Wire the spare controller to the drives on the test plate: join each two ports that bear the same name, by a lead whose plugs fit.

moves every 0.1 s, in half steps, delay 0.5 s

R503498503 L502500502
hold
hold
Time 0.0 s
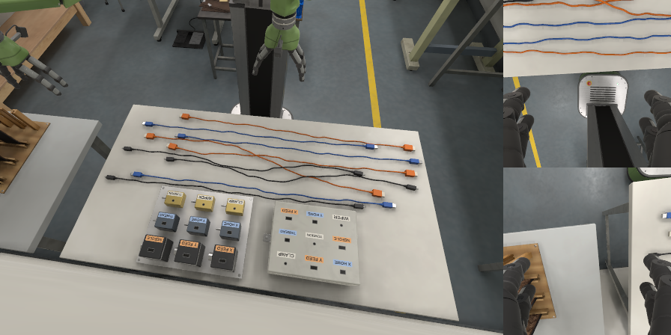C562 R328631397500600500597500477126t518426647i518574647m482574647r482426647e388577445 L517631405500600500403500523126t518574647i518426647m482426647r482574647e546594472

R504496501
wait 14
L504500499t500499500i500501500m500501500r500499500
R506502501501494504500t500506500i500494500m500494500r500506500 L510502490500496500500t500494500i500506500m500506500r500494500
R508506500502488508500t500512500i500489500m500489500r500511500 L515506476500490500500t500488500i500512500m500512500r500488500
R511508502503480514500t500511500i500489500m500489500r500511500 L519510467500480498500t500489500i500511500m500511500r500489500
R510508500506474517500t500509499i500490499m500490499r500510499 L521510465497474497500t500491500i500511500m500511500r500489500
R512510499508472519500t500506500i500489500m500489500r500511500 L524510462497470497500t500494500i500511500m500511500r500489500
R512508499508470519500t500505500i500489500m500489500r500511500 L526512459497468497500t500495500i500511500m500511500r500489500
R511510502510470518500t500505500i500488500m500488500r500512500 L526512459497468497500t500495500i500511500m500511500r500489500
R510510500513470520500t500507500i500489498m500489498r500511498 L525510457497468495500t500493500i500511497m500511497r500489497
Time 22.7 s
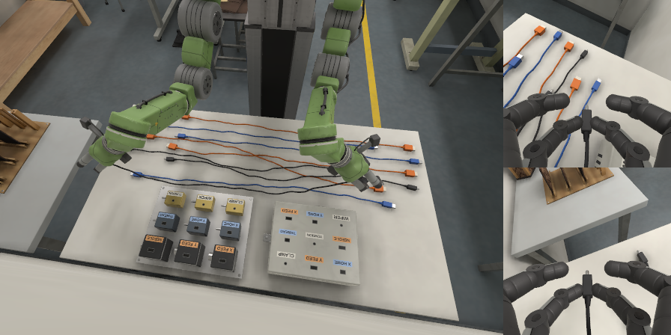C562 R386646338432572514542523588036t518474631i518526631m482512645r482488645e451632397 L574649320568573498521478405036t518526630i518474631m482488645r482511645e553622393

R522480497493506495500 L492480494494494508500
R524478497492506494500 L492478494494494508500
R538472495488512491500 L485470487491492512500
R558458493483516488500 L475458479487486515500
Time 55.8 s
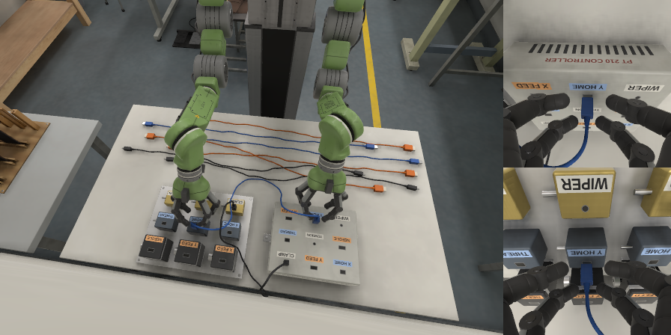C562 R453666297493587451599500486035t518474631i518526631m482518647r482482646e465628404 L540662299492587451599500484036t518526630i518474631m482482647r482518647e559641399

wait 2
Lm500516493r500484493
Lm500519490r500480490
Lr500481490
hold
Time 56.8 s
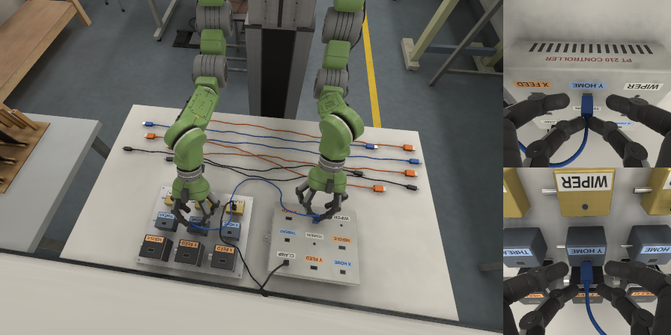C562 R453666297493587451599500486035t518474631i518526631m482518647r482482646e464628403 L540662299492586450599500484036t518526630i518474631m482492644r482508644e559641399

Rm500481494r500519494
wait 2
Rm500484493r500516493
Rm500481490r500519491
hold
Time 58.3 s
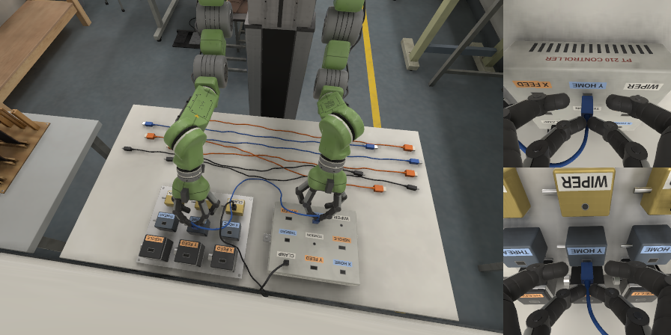C562 R453666297493587450599500486036t518474631i518526631m482509645r482491644e464628403 L540662299492586450599500484036t518526630i518474631m482492644r482508644e559641399

R501542504 L500540502
R501540504 L500538502
R501530504 L500528500
R503520503 L500518500
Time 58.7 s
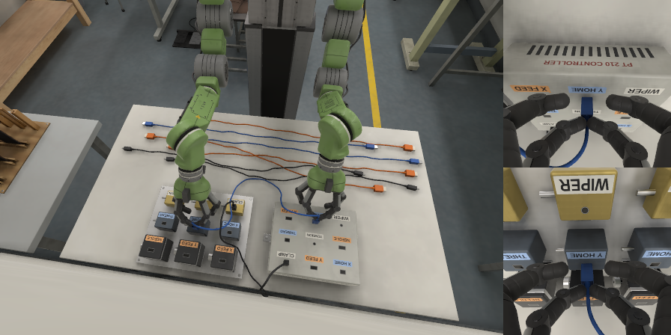C562 R453668297492585448599500486036t518474631i518526631m482509644r482492644e465629404 L540664300492585448599500485036t518526630i518474631m482492644r482508644e559642400

R503510503 L500508502
R503500503 L500500502
R503500503 L500498502
hold
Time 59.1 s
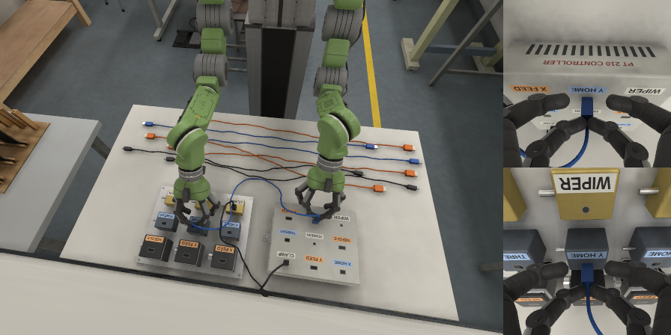C562 R453668297493585447599500486036t518474631i518526631m482509643r482492643e464630404 L540664300492585447599500485036t518526630i518474631m482492643r482508643e559642401

hold
hold
Lm500488499r500512499
Lm500488498r500512498
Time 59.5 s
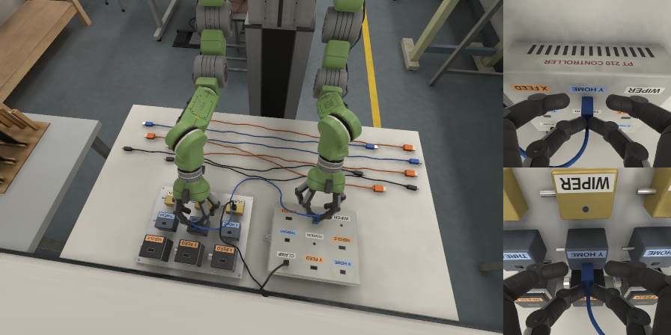C562 R453667297493586450599500485036t518474631i518526631m482509644r482492644e464629404 L540663300492586450599500485036t518526630i518474631m482492644r482509644e559642400

Lm500488497r500512497
Lm500493501r500507501
Lm500500503r500500503
Lm500503504r500497504
Lr500495503
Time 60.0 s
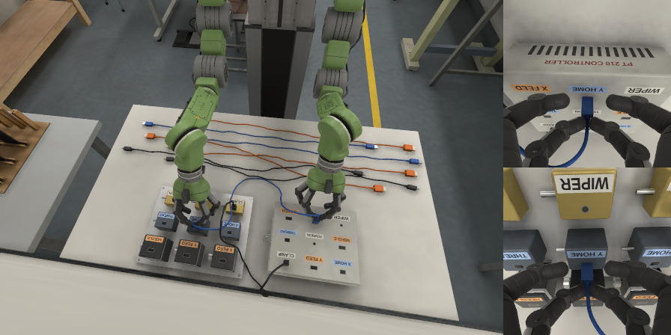C562 R453667297493586450599500485036t518474631i518526631m482509644r482491644e464629404 L540663300492587451599500485036t518526630i518474631m482489643r482512643e559641400

Lm500502502
Lm500501501
hold
hold
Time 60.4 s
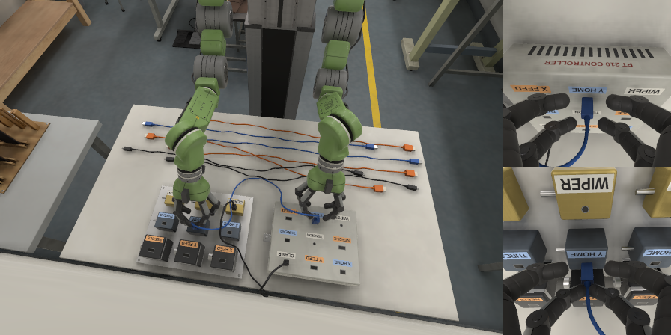C562 R453667297493586450599500485036t518474631i518526631m482509644r482491644e464629404 L540663300492587451599500485036t518526630i518474631m482481645r482520645e559641400

hold
Rm500500498r500500498
Rm500513499r500487499
Rm500512497r500488497
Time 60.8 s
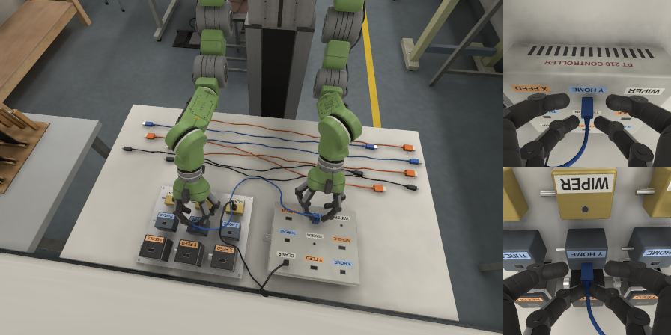C562 R453667297493586450599500485036t518474631i518526631m482509644r482491644e465629404 L540663300492587451599500485035t518526631i518474631m482483646r482516646e559641400

Rm500513499r500486499
Rm500502502r500497502
Rm500497504r500503504
R498498502m500495504r500506504
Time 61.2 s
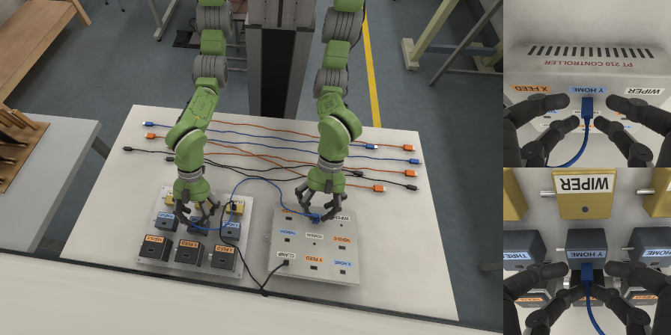C562 R453667297493586450599500485036t518474631i518526631m482510643r482490643e465629404 L540663300492587451599500485036t518526631i518474631m482484646r482516646e559641400

Rm500496502
hold
hold
R501480512 L505480511
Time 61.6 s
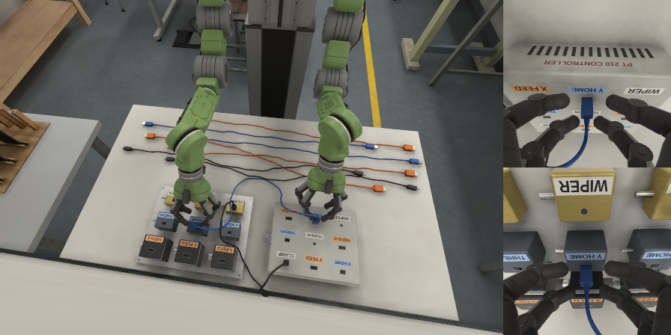C562 R454668297493587451599500486036t518474631i518526631m482521644r482479644e465629404 L540663300492587451599500485036t518526630i518474631m482484646r482516646e559641400

R501462522502498502500 L507462523502502498500
R499448531510492506500 L515448529506508490500
R495444534515486513500 L520444532510516481500
R493444532520482518500 L526442531515520476500
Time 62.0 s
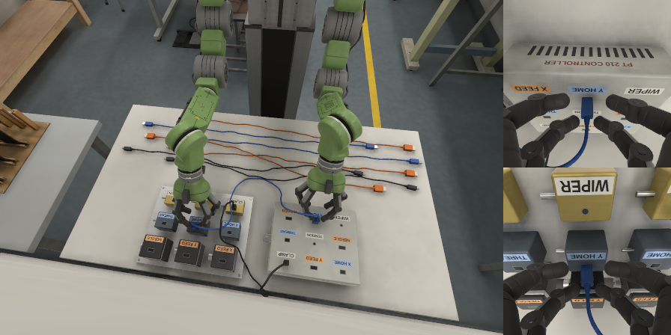C562 R453668297493587451599500486035t518474631i518526631m482517646r482483646e464629404 L540664300492587451599500485036t518526630i518474631m482484646r482516646e559641400

R491446533525478519500 L531446530517522474500
R487446534527478519500 L537450526517524474500
R484448537525478519500 L541454528519524473500
R480450537525478519500 L547458526519524473500
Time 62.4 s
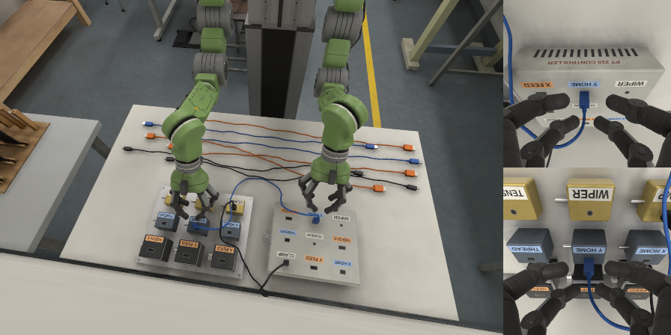C562 R453658303491589455599506491035t518474631i518526631m482517646r482484646e465626405 L543654305495589454598494479036t518526630i518474631m482484646r482516646e559639399

R476454540525478519500 L553464525518524471500
R472458541525478519500 L556470522516522472500
R467464542525478521500 L557474518517522474500
R462472541525478521500 L559482515517524474500
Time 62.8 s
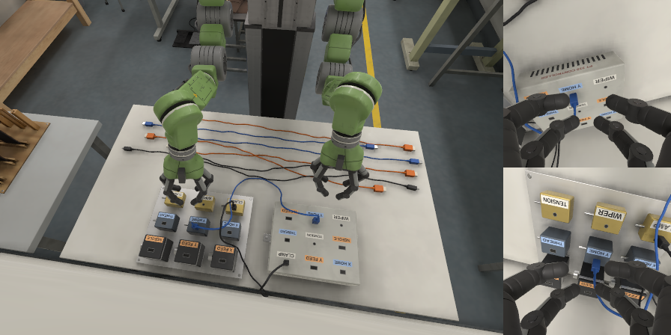C562 R450649309485593467598518507035t518474631i518526631m482517646r482484646e465620402 L549644310504593463591481463036t518526630i518474631m482484646r482516646e558632396

R462480541527478519500 L561488515516524472500
R460488542527478519500 L560492513516522472500
R458492542525478521500 L562496511517522474500
R460500542525478521500 L561500509517524474500
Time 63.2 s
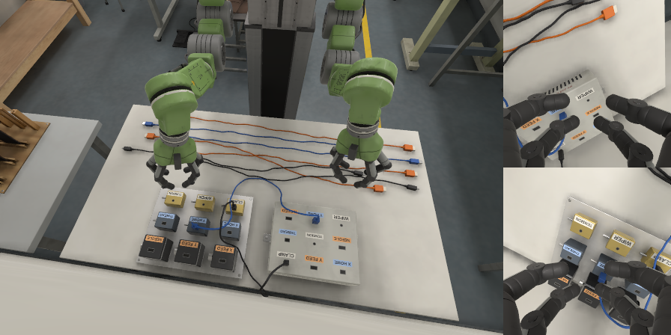C562 R444639319475595482591530529035t518474631i518526631m482517646r482484646e465608402 L563637316519595474576469443036t518526630i518474631m482484646r482516646e560619396

R462506541523478519500 L559504509515524474500
R464512541523478519500 L558510511514522472500
R465516543525478519500 L558512509514522472500
R466518541525478519500 L556516510517524474500
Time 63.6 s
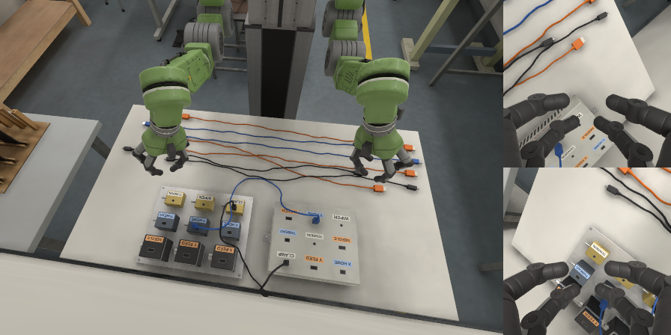C562 R435636328463593494580534550035t518474631i518526631m482517646r482484646e464603404 L576635318534592481558464427036t518526630i518474631m482484646r482516646e562615397

R470522540525478519500e504542518 L554520510517524474500e507498523
R474526541523480519500e504552519 L552524511514522472500e500490518
R477530542523480519500e503526512 L550526511514524472500e505524523
R478534540523478521500e503502514 L546530514515524474500e503542524
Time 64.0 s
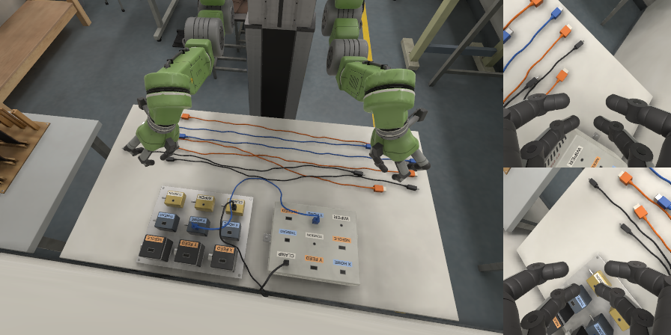C562 R426638336451587503565534568035t518474631i518526631m482517646r482484646e464603409 L590637320548586485537464414036t518526630i518474631m482484646r482516646e564616399

R482536537523476519500 L544536515515524474500
R484540537523476519500 L540538513514524472500
R485544534523478519500 L536544514514522472500
R488546529523480519500 L530546514515522474500
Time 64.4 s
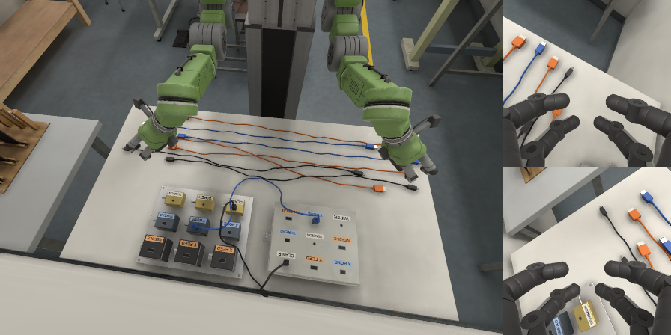C562 R420643345438578509548529583035t518474631i518526631m482517646r482484646e465611415 L601642322562577485514470406036t518526630i518474631m482484646r482516646e565618404

R490550527523478519500 L525552513517524474500
R491554525525478519500 L523556511517524474500
R493556522523480519500 L519558510515522474500
R492558518516484515500 L517560511510518481500
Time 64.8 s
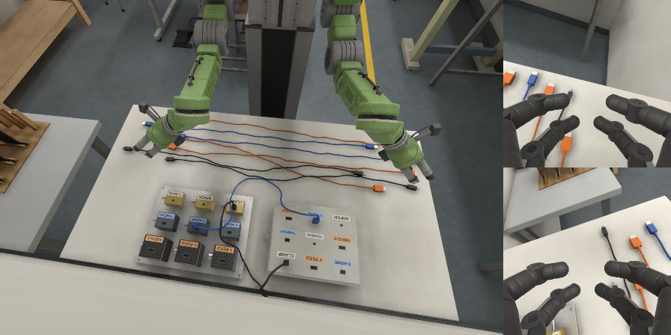C562 R416652352426567510529519594035t518474631i518526631m482517646r482484646e467615423 L611650324573566482493481402036t518526630i518474631m482484646r482516646e566626411

R493560516510490508500 L514562509506512488500
R495550513505496503500 L512552508
R496534509 L508538506
R497522505 L503522505
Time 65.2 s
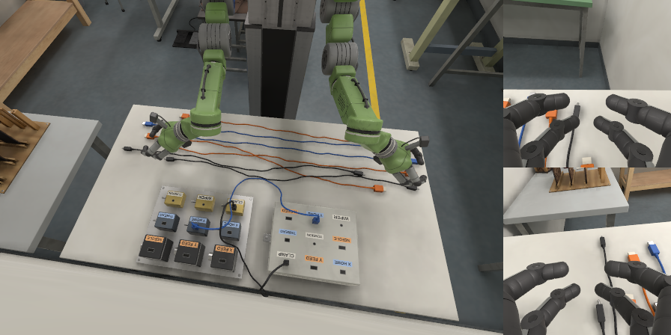C562 R413663357416554508512504599035t518474631i518526631m482517646r482484646e468621429 L616662326581554476474496404036t518526630i518474631m482484646r482516646e566633419

R499512504 L501510504
hold
L500500502
hold
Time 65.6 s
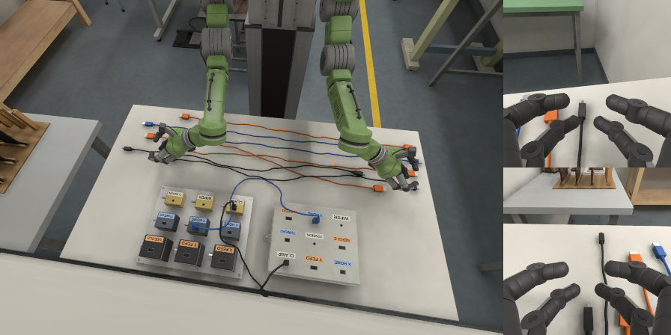C562 R412673359414550507508500600035t518474631i518526631m482517646r482484646e468626431 L619673328582550473469500405036t518526630i518474631m482484646r482516646e567636422

hold
B500504500
B500513500
B500522500
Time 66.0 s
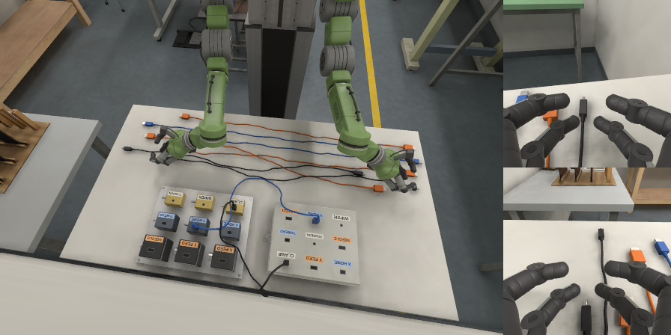C562 R412675360414550507508500600035t518474631i518526631m482517646r482484646e468626431 L619675328582550473469500405036t518526630i518474631m482484646r482516646e567637422

L508504500500500500500 B500522500
B500513501
L500498502
hold
hold
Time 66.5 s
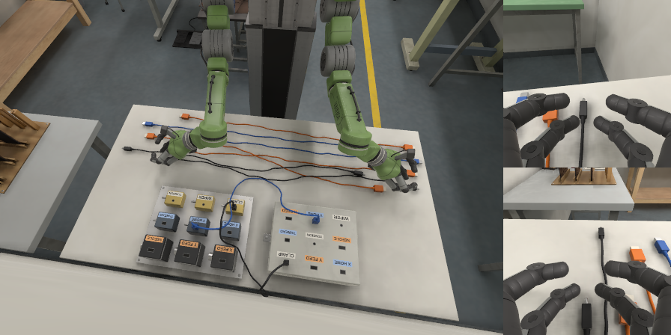C562 R413675359414550507508500600035t518474631i518526631m482517646r482484646e470626430 L620674328582550473469500405036t518526630i518474631m482484646r482516646e569637421

hold
hold
hold
L504502501
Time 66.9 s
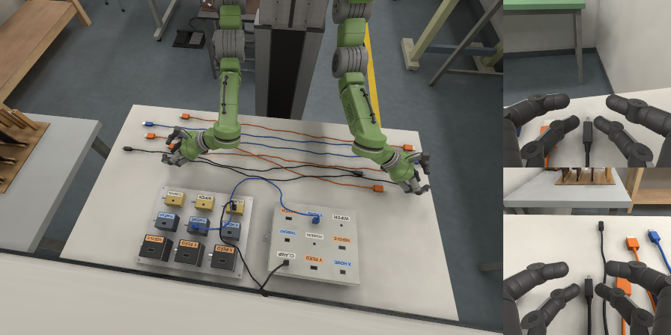C562 R422674358413549506507500600035t518474631i518526631m482517646r482484646e476626429 L629675326582551473469500405036t518526630i518474631m482484646r482516646e575637421

hold
hold
R495518505 L495514503
R493532506 L495530503
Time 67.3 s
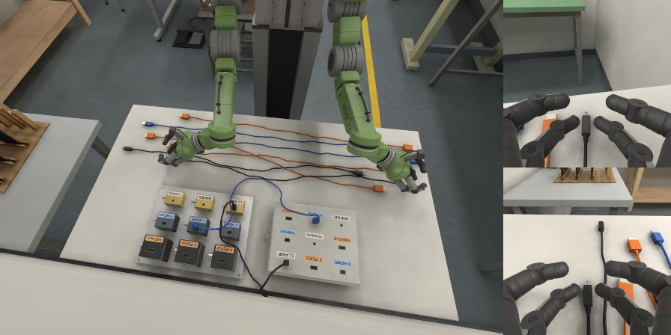C562 R419675359414550506507500600035t518474631i518526631m482517646r482484646e476626430 L626674327582550473469500405036t518526630i518474631m482484646r482516646e574637421

R497530505 L496530501
R500522502 L498522500
R500514502 L500512502
hold
